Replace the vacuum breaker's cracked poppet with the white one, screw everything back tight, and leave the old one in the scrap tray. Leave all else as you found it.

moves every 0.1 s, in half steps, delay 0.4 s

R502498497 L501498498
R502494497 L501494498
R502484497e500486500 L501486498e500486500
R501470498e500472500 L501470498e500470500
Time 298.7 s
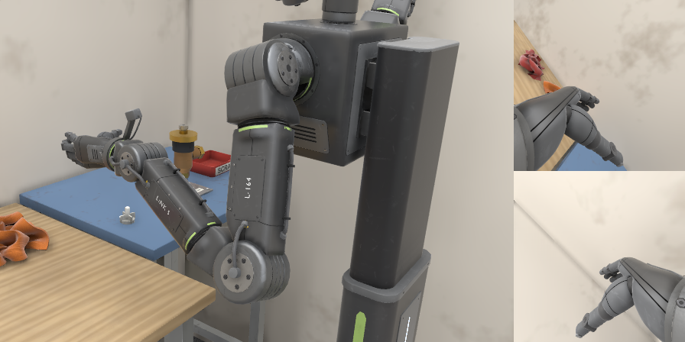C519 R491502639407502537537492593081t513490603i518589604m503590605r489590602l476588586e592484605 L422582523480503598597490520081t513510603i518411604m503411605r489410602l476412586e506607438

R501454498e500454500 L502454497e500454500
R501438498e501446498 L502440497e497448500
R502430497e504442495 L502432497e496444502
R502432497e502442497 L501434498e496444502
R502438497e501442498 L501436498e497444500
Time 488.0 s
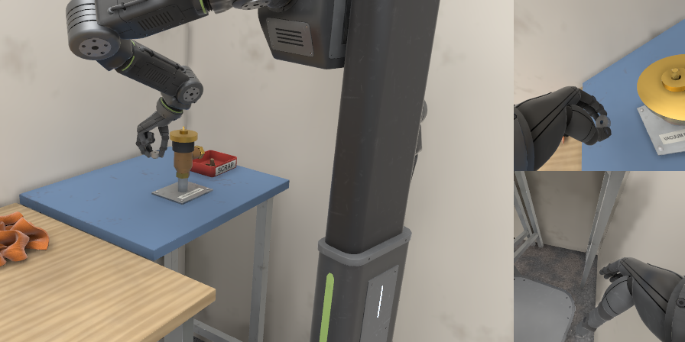C519 R573691600479593470443513581081t513490603i518589604m503590605r489590602l476588586e595576584 L444608581508600500596493474016t513476604i520447605m505446605r492464548l482465543e425526521

Re505500496 L549480569499482502500e570450607
L530508544500490500500e551484569
L516518522
L506516509
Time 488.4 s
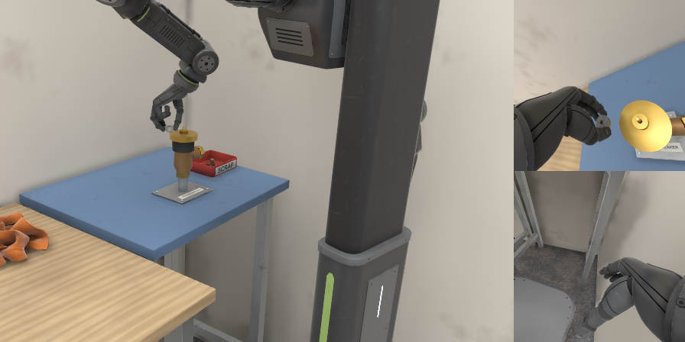C519 R573691600479593470443513581081t513490603i518589604m503590605r489590602l476588586e595576584 L452593594508600500599493492016t513476604i520447605m505446605r492464548l482465543e429503550

hold
hold
hold
hold
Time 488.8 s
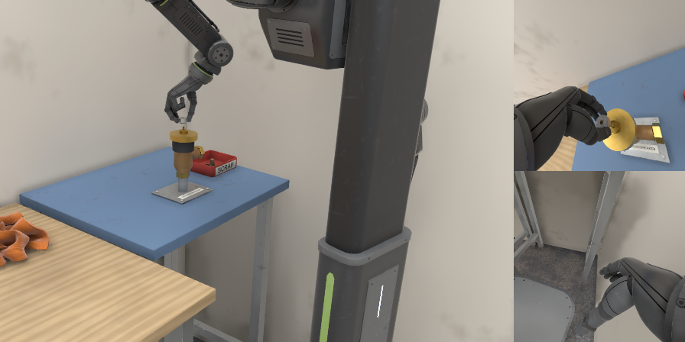C519 R573691600479593470443513581081t513490603i518589604m503590605r489590602l476588586e595576584 L458592603507600500600493500016t513476604i520447605m505446605r492464548l482465543e438498563

hold
L498500496
L498502496
L498510496
L500518497
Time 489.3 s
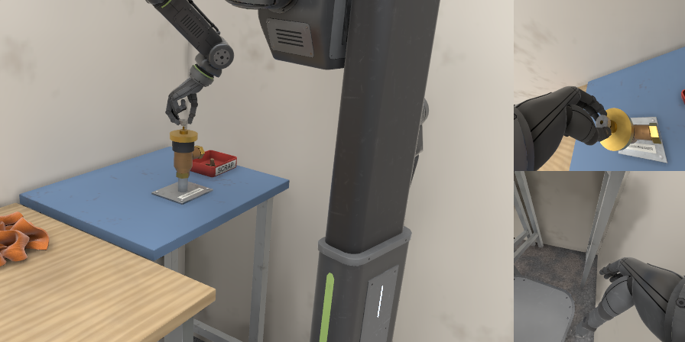C519 R573691600479593470443513581081t513490603i518589604m503590605r489590602l476588586e596576584 L458593603507600500600493500016t513476604i520447605m505446605r492464548l482465543e438498564

L500518497
hold
hold
hold
L500502497498512499500
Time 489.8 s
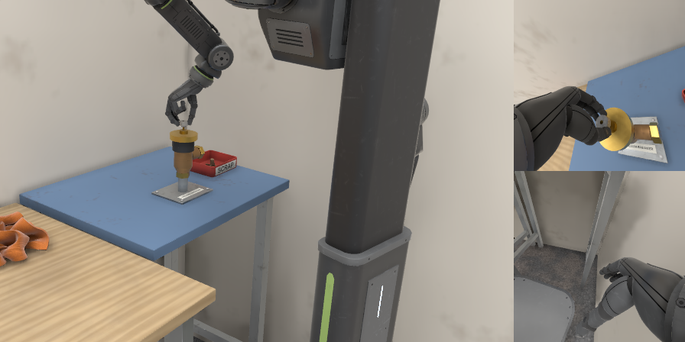C519 R573691600479593470443513581081t513490603i518589604m503590605r489590602l476588586e596576584 L458594603507600500600493501016t513476604i520447605m505446605r492464548l482465543e438499564

L498502499498526496500t501484495i498510497m501507498r500499499
L498500499499552494500e479494475
L498500499500578493500e469494458
L498502499497608493500e450508429
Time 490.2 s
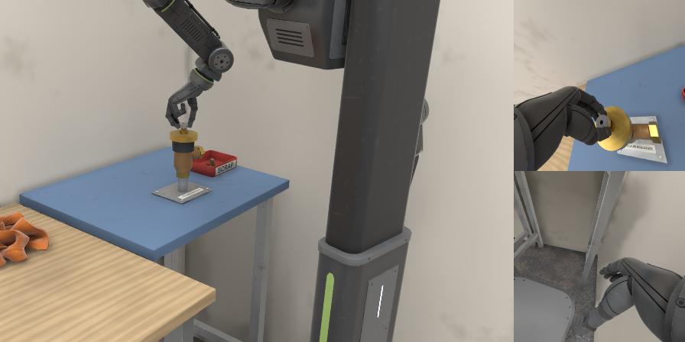C519 R573691600479593470443513581081t513490603i518589604m503590605r489590602l476588586e596576584 L458596603507600500600493500016t513476604i520447605m505447605r492464548l482465543e438500564

L501502498497632493500e436530394
L501502498495648494500e430550368
L501502498496654495500e437556361
L502502497497658498500e456538387
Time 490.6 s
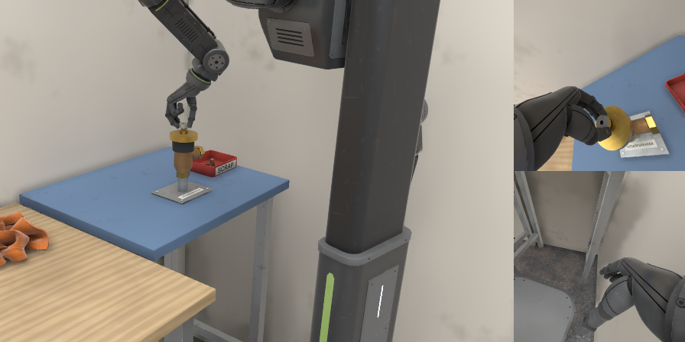C519 R573691600479593470443513581081t513490603i518589604m503590605r489590602l476588586e595576584 L458596603509600497596490473017t513476605i520447605m506447605r492464547l482465543e436499561

L501502496497656498500e473516421
L502502497497650498500e489488467
L504502495498638496500
L501502496500626497500e516438546
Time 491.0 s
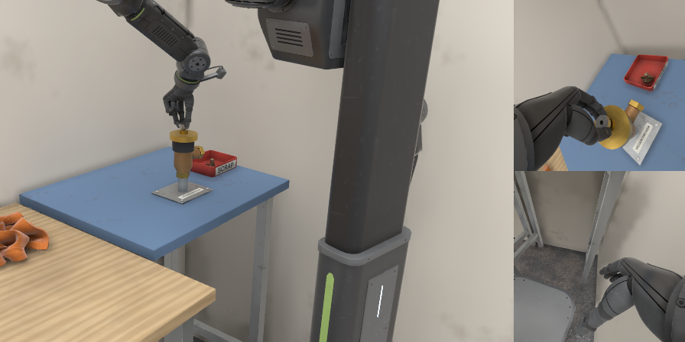C519 R573691600479593470443514581081t513490603i518589604m503590605r489590602l476588586e595576584 L458596603507599487550485415017t513476605i520447605m506446605r492464547l482465543e426504545

L498500499501612498500e511474530
L498500499503602500500e499532494
L500500497503602500500
L499500494501616498500
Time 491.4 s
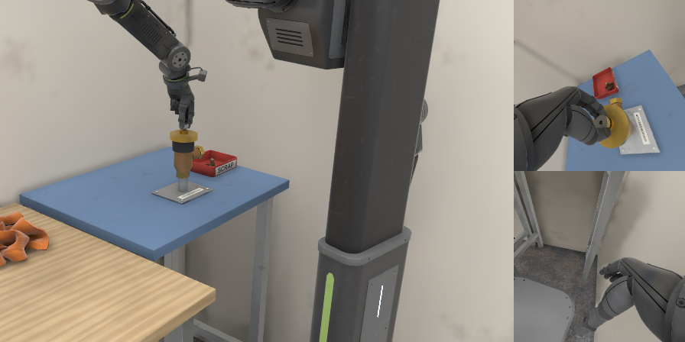C519 R573691600479593470443514581081t513490603i518589604m503590605r489590602l476588586e595576584 L459596603495598482474482405017t511476604i520447605m506445605r492464547l482465543e424504537

L499502494500634497500
L499502494498648499500
L499500494498656496500e528536557
L497500493498660496500e535516575
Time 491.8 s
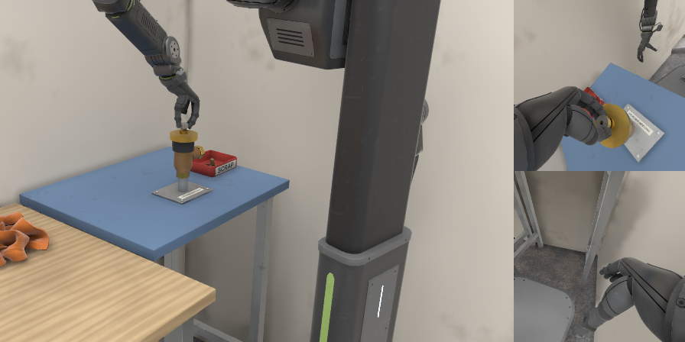C519 R573691600479593470443513581081t513490603i518589604m503590605r489590602l476588586e595576584 L458596603486598488428482433017t513476605i520447605m506446605r492464547l482465543e424504539

L497500493497660498500e539500580
L496500495498660499500e545478589
L496500495498658499500e549460592
L495500496500658500500e548456581
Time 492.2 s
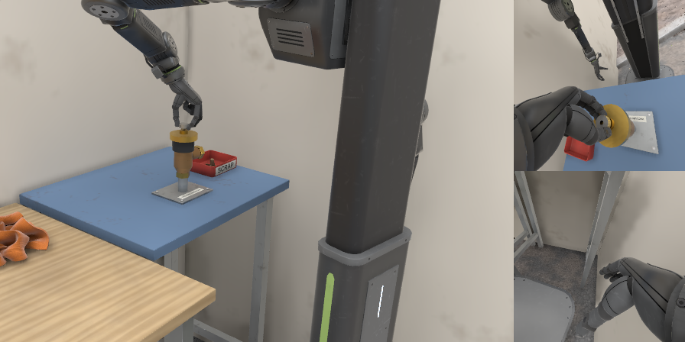C519 R573691600479593470443513581081t513490603i518589604m503590605r489590602l476588586e595576584 L458596603482598501402481502017t513476605i520447605m506446605r492464547l482465543e426513542

L495500496499658502500
L494500498499658502500e537468551
L496500499499648502500
L496500499499606502500
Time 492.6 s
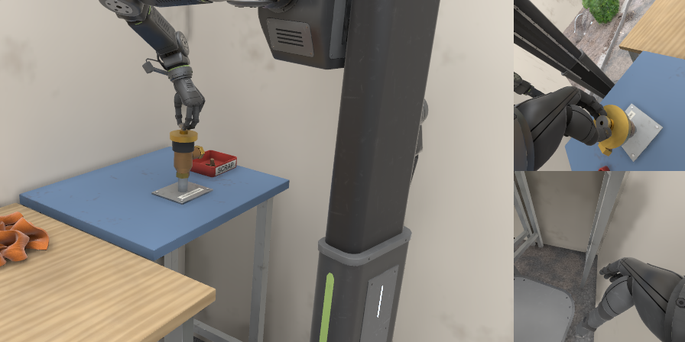C519 R573691600479593470443513581081t513490603i518589604m503590605r489590602l476588586e595576584 L458596603489598514437482576017t513477605i520448605m506447605r492464547l482465543e432511555

L498500499
L498500499500526500500
hold
hold
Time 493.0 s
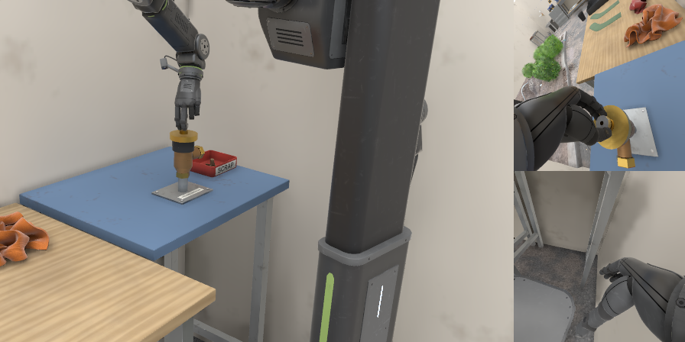C519 R573691600479593470443513581081t513490603i518589604m503590605r489590602l476588586e595576584 L458596603502598517512482598017t513477605i520448605m506447605r492464547l482465543e438506564

Lt502482495i499508498m499506498
Lt501487497i499506499m499504499
L500500497500498500500t500496499i500502499m500501499
L500498497500490500500t500501500i500500499m501500500
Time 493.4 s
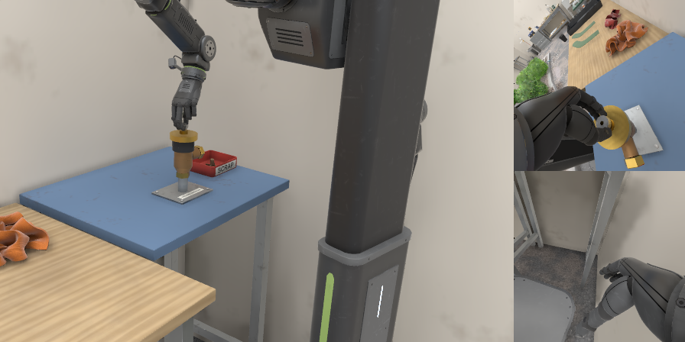C519 R573691600479593470443513581081t513490603i518589604m503590605r489590602l476588586e595576584 L458596603505599516530483594017t513477605i520448605m506447605r492464547l482465543e439504565

L501498498500470500500t500501500i500499500m501499500
L501498498500444500500t500502500i499498500m500498500e495508494
L501500498501406498500t500502500i499497500m500497500
L503500500503372500500t500505500i500494500m500495500r500500501l500500501e480516476
L504500498500350500500t500503500i500494500r500501504l500500503
L503500500500340500500t500501500i500496500r500503504l500501503e466512451
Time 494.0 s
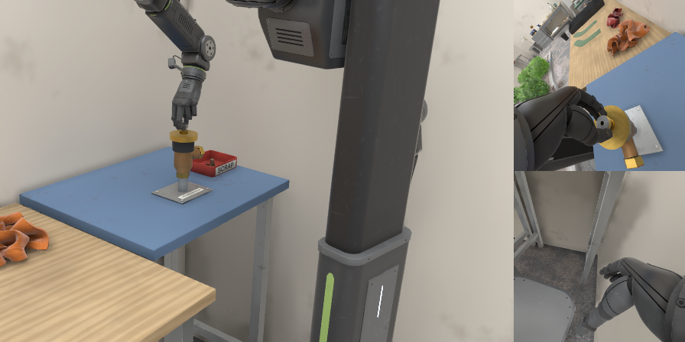C519 R573691600479593470443513581081t513490603i518589604m503590605r489590602l476588586e595576584 L458596603504599516525483595020t513479605i520447605m506446605r492464547l482465543e439505565

L503500500500338500500i500499500m499499500r500501503l501502504
L502500501501336498500l500501503e458500432
L502500501501336498500r500500502l500500502
L499498502501334498500e461482430
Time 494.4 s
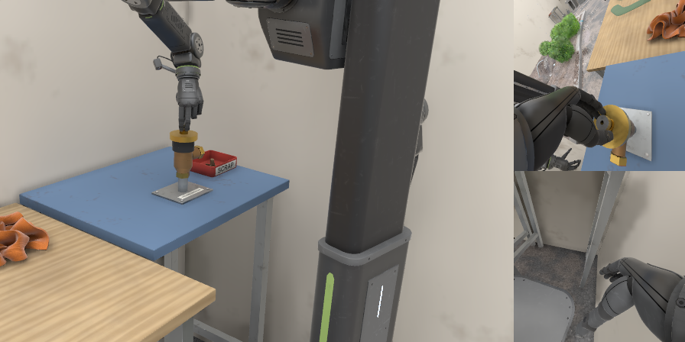C519 R573691600479593470443513581081t513490603i518589604m503590605r489590602l476588586e595576584 L458596603494598517469482593029t513483605i520441605m506441605r492464548l481465544e436507561

L499498502501334498500r500500502l501500501e464480430
L499498502501338498500r500500502e469484431
L499498502502352497500l500500501e476486441
L499498502504366495500l500500501e485472462
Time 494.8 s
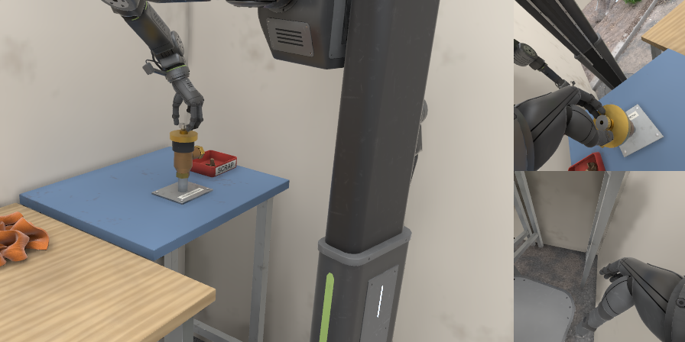C519 R573691600479593470443513581081t513490603i518589604m503590605r489590602l476588586e595576584 L458596603483598507409481537030t513482605i520440605m505440605r492465552l482467548e430508552

L502498501505378496500r500500501e489480470
L503498500502384497500e487518456
L503498500502384497500r500501501e486556441
L497498500503376500500
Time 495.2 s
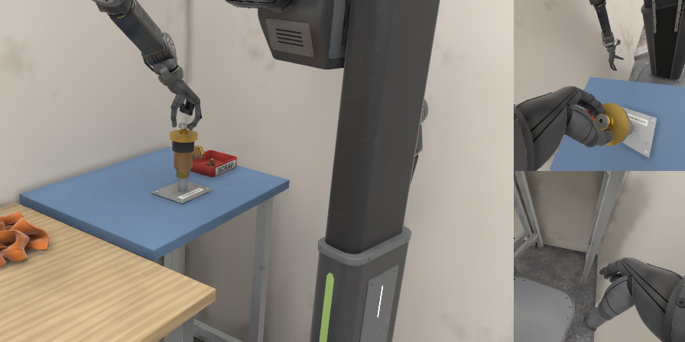C519 R573691600479593470443513581081t513490603i518589604m503590605r489590602l476588586e595576584 L458596603483598490413480454030t513482605i520440605m505440605r492466554l482467549e425505542

L493498503504360501500
L490498503503346502500
L490498503505338504500e516568509
L492498501503334502500e520540544
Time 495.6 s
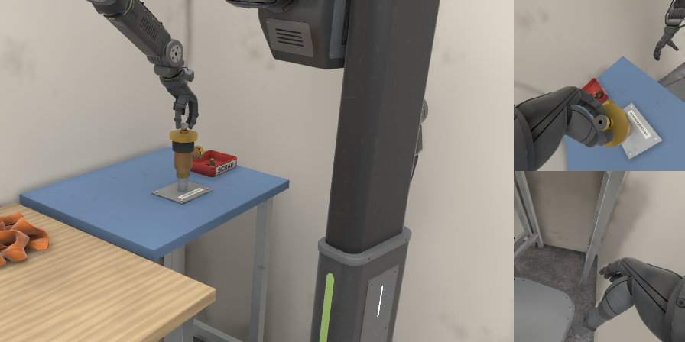C519 R573691600479593470443513581081t513490603i518589604m503590605r489590602l476588586e595576584 L459596602492598482457481412030t513482605i520440605m505440605r492466555l482467550e423506536

L496498499503332502500e524496584
L497498498502332504500e531462614
L495498496499334504500e542428634
L494498495499334504500e554414637
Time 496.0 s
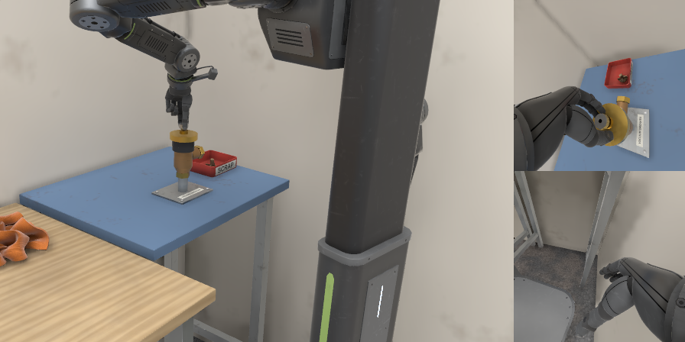C519 R573691600479593470443513581081t513490603i518589604m503590605r489590602l476588586e595576584 L458596603506598481530480407030t513482605i520440605m505440605r492467555l482467550e424519531

L493498493496334505500e560414625
L493496493496356505500e558428601
L495496494496402505500e542452565
L496496495498446503500
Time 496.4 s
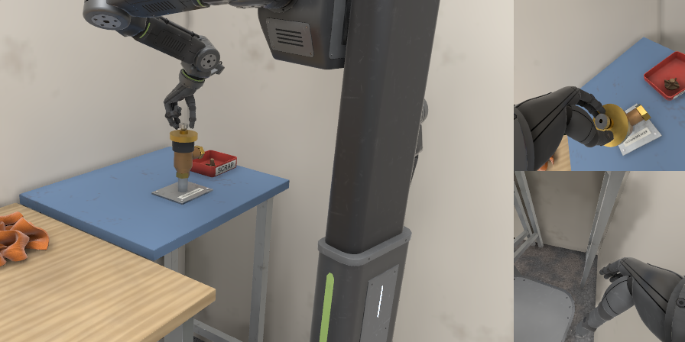C519 R573691600479593470443513581081t513490603i518589604m503590605r489590602l476588586e595576584 L459596603519598494591480464030t513482605i520440605m505440605r492467555l482467550e428516545

hold
hold
hold
hold
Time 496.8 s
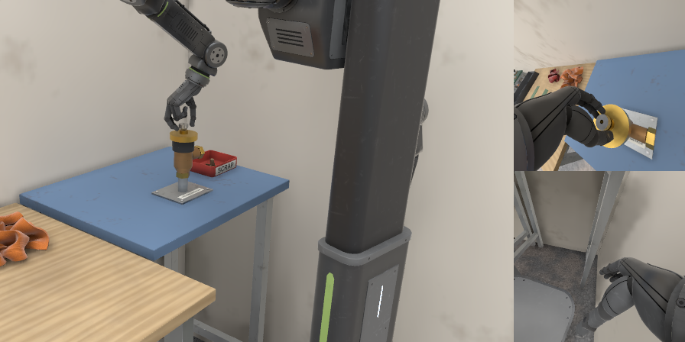C519 R573691600479593470443513581081t513490603i518589604m503590605r489590602l476588586e595576584 L458596603517598507591482538030t513482605i520440605m505440605r492467555l482467550e436505561

L500500500500502500500t500493500i500505500m500505500
hold
L500500500500504500500t500493500i500506500m500505500
L500500500500504500500t500499499i500506500m500505500
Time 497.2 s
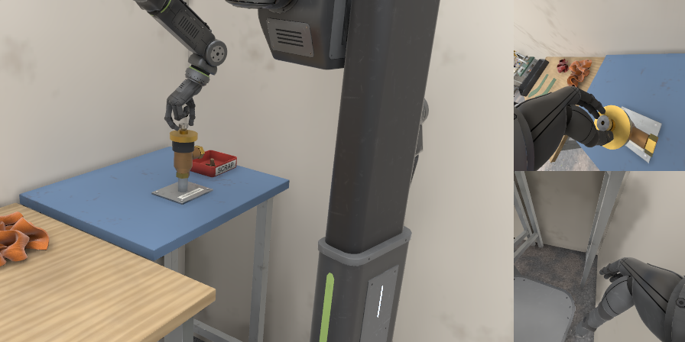C519 R573691600479593470443513581081t513490603i518589604m503590605r489590602l476588586e595576584 L458596603515598508586483547030t513482605i520440605m505440605r492467555l482467550e437503562

L498500499500510500500t500496499i500501500m500501500
L498500499500516500500t500490498i499503499m500503499r500500499
L500500500500538500500t501484496i499505498m500505497r500500498l500500498
L500500500500564500500t501482494i499508497m500507496r500500497e496480495
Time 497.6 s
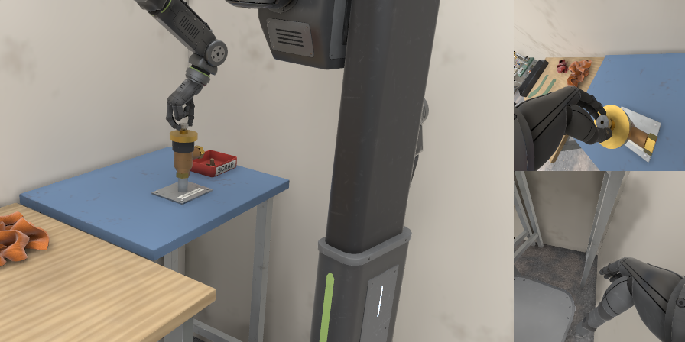C519 R573691600479593470443513581081t513490603i518589604m503590605r489590602l476588586e595576584 L458596603515599508587483546021t513477605i520444606m505444606r492467555l482467550e437503563

L497500500501600498500m500507497l501500498
L497500500501628498500t501483495i499509498r500500498l501499498
L499500502501648498500i499508498m500507498r500500498e461492445
L500500503500656500500r500500498l500500498e442526409
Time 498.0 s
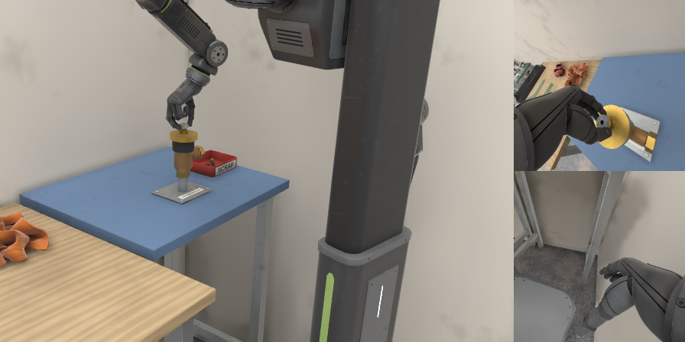C519 R573691600479593470443513581081t513490603i518589604m503590605r489590602l476588586e595576584 L458596603516599506590483539019t513476605i520445606m505445605r492467555l482467549e437503562

L503500502500660500500e434556379
L502500501502662501500r500500498l500500498e441560374
L502500501503662500500e457538392
L501500498503662500500e471514420
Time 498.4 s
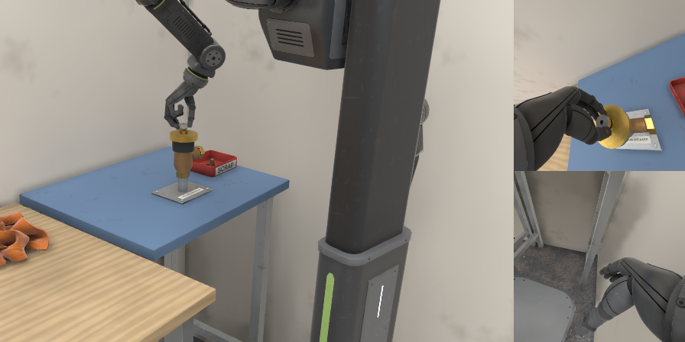C519 R573691600479593470443513581081t513490603i518589604m503590605r489590602l476588586e596576584 L458596603517598497597482482017t513476605i520446605m505446605r492467552l483466547e434499559

L503500500503658500500r500499498l500499498e483496451
L504500498504654498500
L504500498504640498500e511442533
L500498500504622498500e509470529
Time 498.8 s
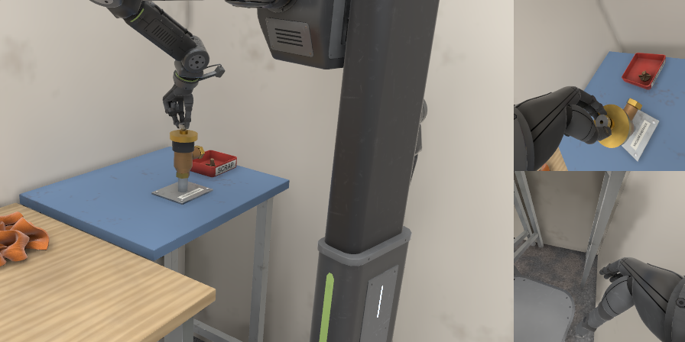C519 R573691600479593470443513581081t513490603i518589604m503590605r489590602l476588586e595576584 L458596603509598483549481415017t513475605i520446605m505445605r492467550l482466545e425506542

L500498500506610499500t503484495m500509497r499499500e502522504
L500498500503614500500
L502500497501632498500
L504500495500648497500t499483495m500506498r500499499
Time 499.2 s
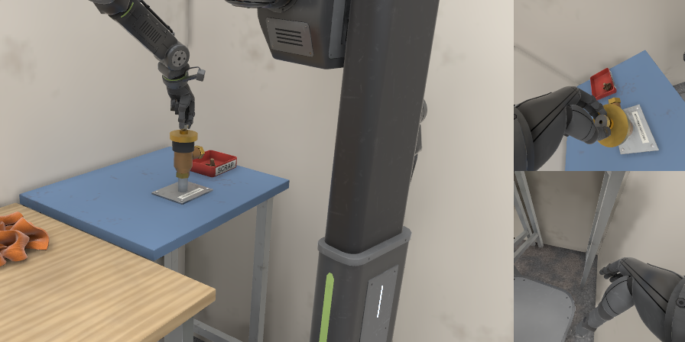C519 R573691600479593470443514581081t513490603i518589604m503590605r489590602l476588586e595576584 L458596603495598481470481407017t512475605i520446605m505445605r492466548l482465543e424502538

L502500494501660496500
L502500494501662496500e530532561
L502500494501664496500e537510579
L499500494500664497500e543490588
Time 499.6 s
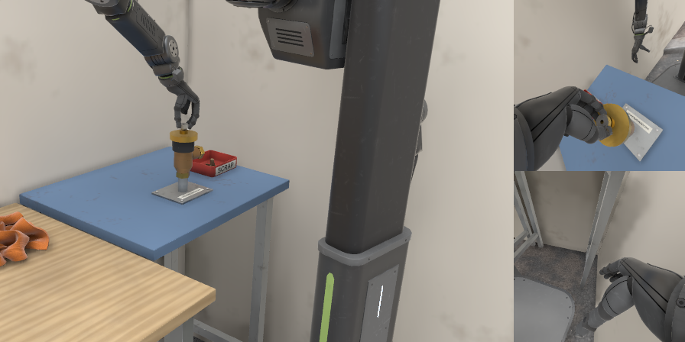C519 R573691600479593470443513581081t513490603i518589604m503590605r489590602l476588586e595576584 L458596603485598489422481441017t515475605i520446605m505446605r491465548l482465543e424507539

L499500494500664500500e546472590
L498500496499664502500e550456588
L496500495499664502500e550454581
L495498496499664502500
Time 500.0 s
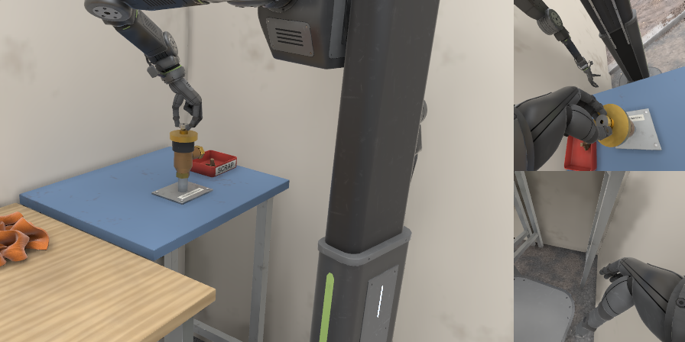C519 R573691600479593470443513581081t513490603i518589604m503590605r489590602l476588586e595576584 L458596603483598504403482519017t514475605i520446605m505446605r492464547l482465543e428513546

L495498496499664502500t498483494e535466547
L495500496499634502500
L497500498499588502500
hold
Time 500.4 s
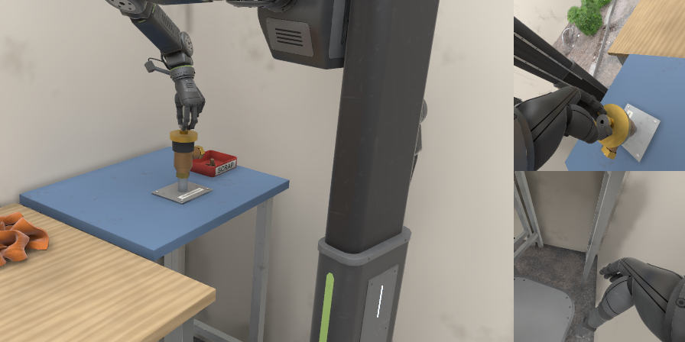C519 R573691600479593470443514581081t513490603i518589604m503590605r489590602l476588586e595576584 L458596603492598516452482586017t514475605i520446605m505447605r492464547l482465543e435509559

hold
hold
hold
L500500497502500501500t497485495
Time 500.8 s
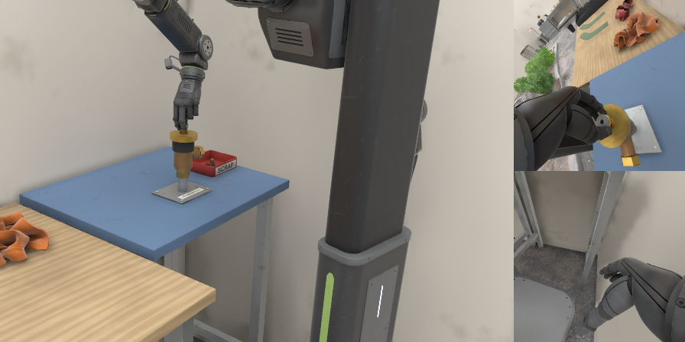C519 R573691600479593470443514581081t513490603i518589604m503590605r489590602l476588586e595576584 L458596603505599516523483596017t514475605i520446605m505446605r492464547l482465543e439505565

L500500497502498501500t499493498i499504499m500503499
L500500497502492501500t501500500i500499500m500501500
L500498497502474501500t501501500m500499500
L500500497500448500500t500501500i500498500m500498500e495508494
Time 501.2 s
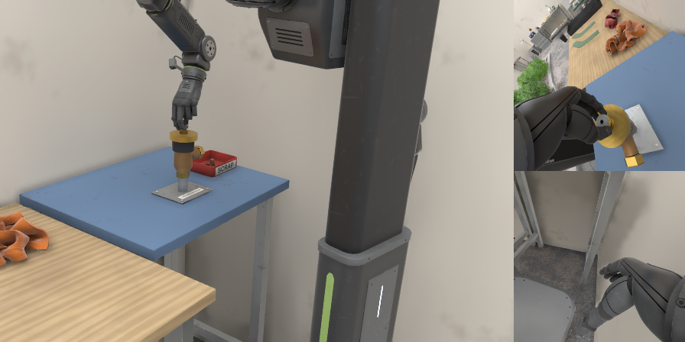C519 R573691600479593470443514581081t513490603i518589604m503590605r489590602l476588586e595576584 L458596603506599516530483594017t514475605i520446605m505446605r492464547l482465543e439504566

L501500498500410500500t500501500i500498500m500498500
L501500498500376500500t500502500i500497500m500497500e480518473
L503500500500352500500t499505500i500496500m500495500r500502502l500501501
L503500500500342500500t499504500m500497500r500501505l500502504e467512454
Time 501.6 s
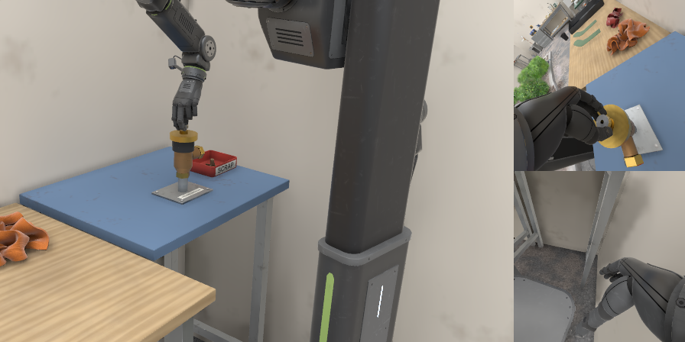C519 R573691600479593470443513581081t513490603i518589604m503590605r489590602l476588586e595576584 L458596603504599516526483595020t515477605i521444605m505445605r492464547l482465543e439504565

L503498500500338500500i499499500m501498500r500501504l500501503
L500500500500336500500l500501505e458500435
L500500500501334498500r500500502
L499500502501334498500l501501503e460482429
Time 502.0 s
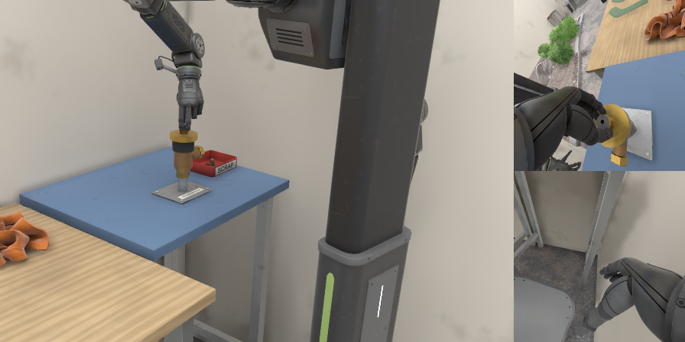C519 R573691600479593470443513581081t513490603i518589604m503590605r489590602l476588586e595576584 L458596603495598517471483594026t514480605i521441605m505442605r492465547l482465543e437507562

L499498502501334498500r500500502l501500501e462482426
L499498502501336498500r500500502l501500501e466490424
L499498502502346497500l500500501e471500427
L500498503504358498500r500500502e478492442
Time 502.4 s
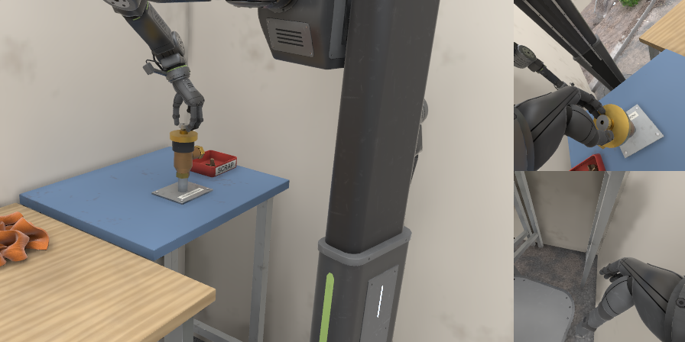C519 R573691600479593470443513581081t513490603i518589604m503590605r489590602l476588586e595576584 L458596603483598506410482539030t513482605i520440605m505440605r492466552l482467548e431508553

L502498501504366498500e483504448
L502496501504370498500
L502498501504368498500
L498498503504360498500
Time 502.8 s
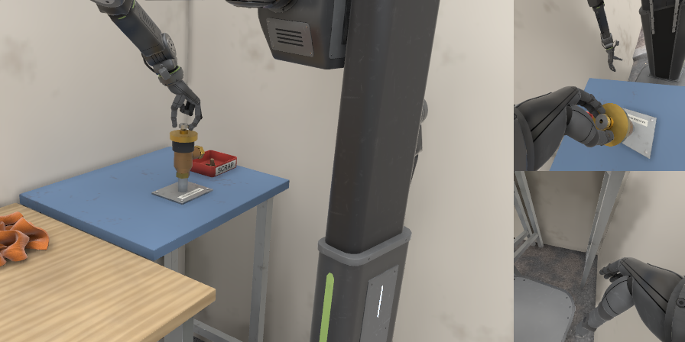C519 R573691600479593470443513581081t513490603i518589604m503590605r489590602l476588586e595576584 L458596603483598490413480456030t513482605i520440605m506440605r492466554l482467550e425506542

L495498504504348501500
L490496503506338502500
L492496501505334504500e520570517
L493498500503332502500e523532556
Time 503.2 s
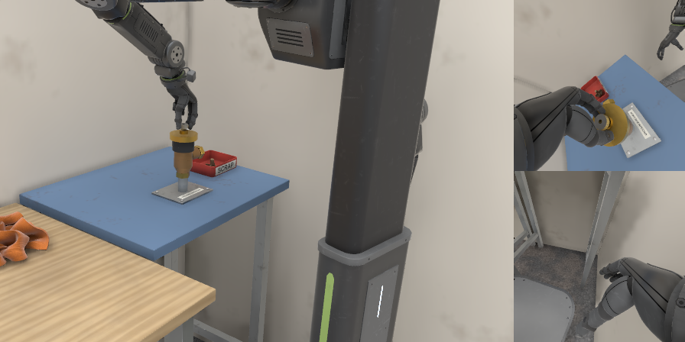C519 R573691600479593470443513581081t513490603i518589604m503590605r489590602l476588586e595576584 L458596603493598482462480410030t513482605i520440605m506440605r492466555l482467550e423508534

L496500499502332501500e527486596
L497500498500334503500e536434632
L495498496499334504500e548406646
L492496494498334506500e558406638
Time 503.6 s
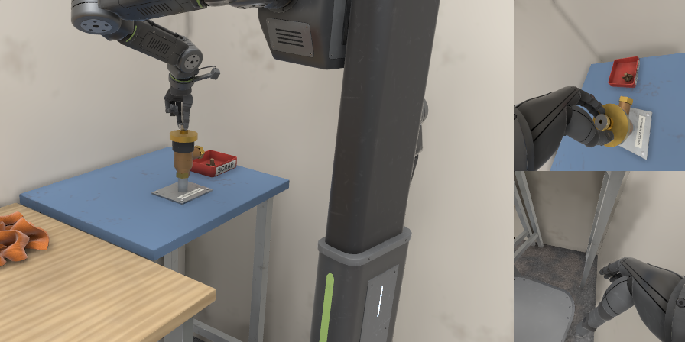C519 R573691600479593470443513581081t513490603i518589604m503590605r489590602l476588586e595576584 L458596603508598482540481410030t513482605i520440605m506440605r492466555l482467550e424520531

L493496493496338505500e560422615
L493496493496376505500e545448574
Le528472543
hold
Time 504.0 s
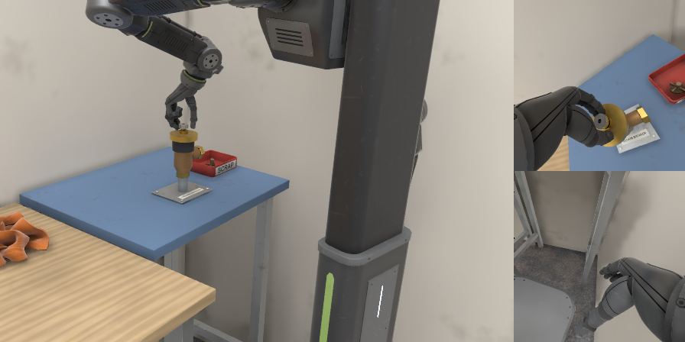C519 R573691600479593470443513581081t513490603i518589604m503590605r489590602l476588586e595576584 L459596603520598496594480474030t513482605i520440605m506439606r492466555l482467550e429515547

hold
hold
hold
Lt499496500i500503500m500503500e504494505
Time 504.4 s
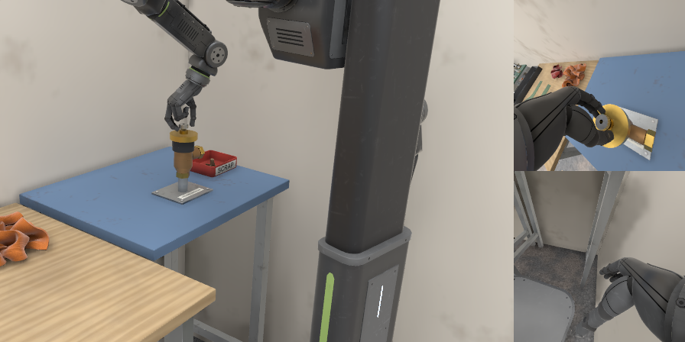C519 R573691600479593470443514581081t513490603i518589604m503590605r489590602l476588586e595576584 L458596603516598508589482542030t513482605i520440605m506439605r492466555l482467550e436505561

Lt499493500i500506500m500506500
L498500499500502500500e506488509
L498500499500504500500t500494500i500506500m500506500
L498500499500510500500t500497499i500501500m500501500
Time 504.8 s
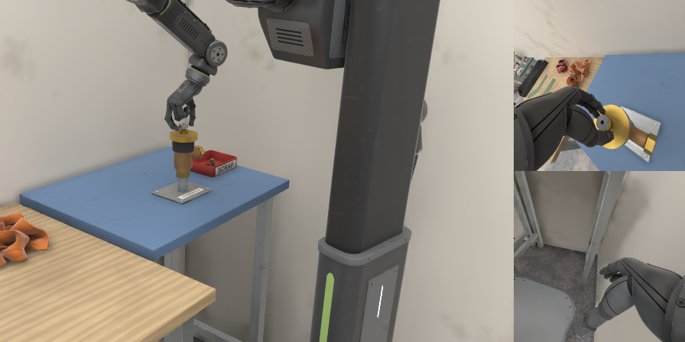C519 R573691600479593470443513581081t513490603i518589604m503590605r489590602l476588586e595576584 L458596603515598508587483546030t513482605i520440605m506439605r492466555l482467550e436505562

L500500497500518500500t501491497i500504498m500503498r500500499
L500500500500538500500t501485495i499506498m499506497r500500497l501500498
L498500499500564500500t501482495i499508498m499508497
L497498500500598500500t501484495i499508498e491468489
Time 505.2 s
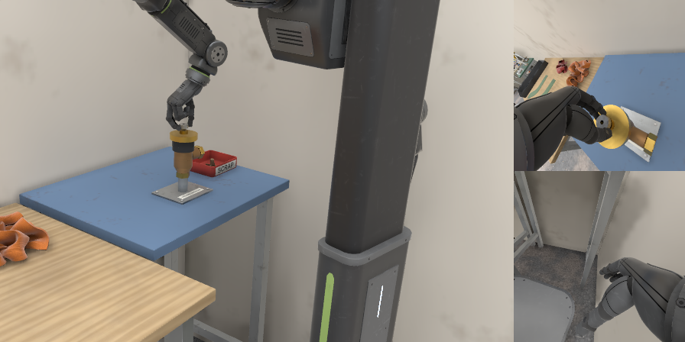C519 R573691600479593470443513581081t513490603i518589604m503590605r489590602l476588586e595576584 L458596603515598508587483546020t512477605i520445606m506444606r492466555l482467550e437503563

L497498500500628500500r500500498l501500498
L499500502501648498500m500506498r500500498e460492442
L502500501501658498500t500484495r500500498l500500498e440528405
L502500501501660498500e433558378
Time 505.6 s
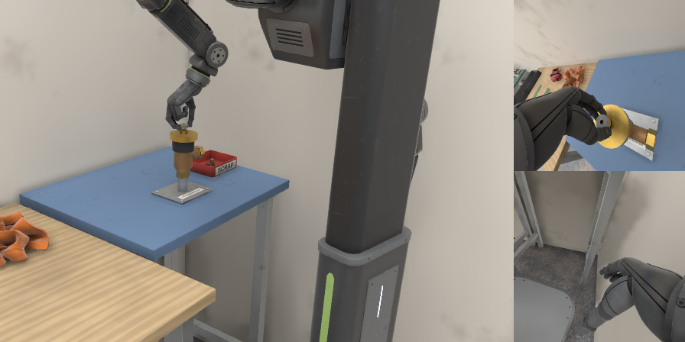C519 R573691600479593470443513581081t513490603i518589604m503590605r489590602l476588586e595576584 L458596603517598505594483531018t513476605i520445605m505445605r492466553l483467548e437502562

L502498501502660501500r500500498l500500498e441556376
L503498500502662501500e455538391
L501498498502662501500e471518420
L503500500503660500500m501507497r500499498l500499499e484488457
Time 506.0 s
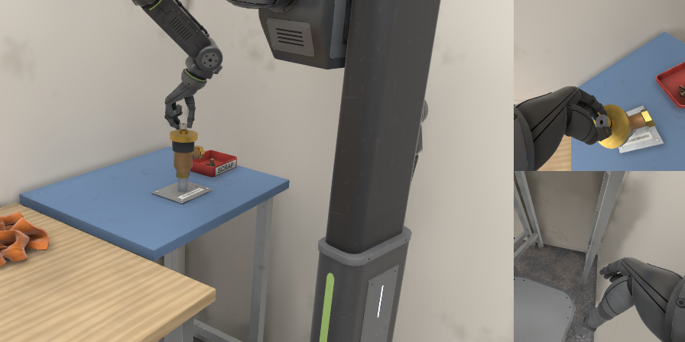C519 R573691600479593470443513581081t513490603i518589604m503590605r489590602l476588586e595576584 L458596603517598492590482461017t513476605i520446605m504446605r492466551l483467546e432500556

L505500496502656497500
L501498498502640497500e516428543
L500498500504620498500e511464530
L499496502504604498500e499526494
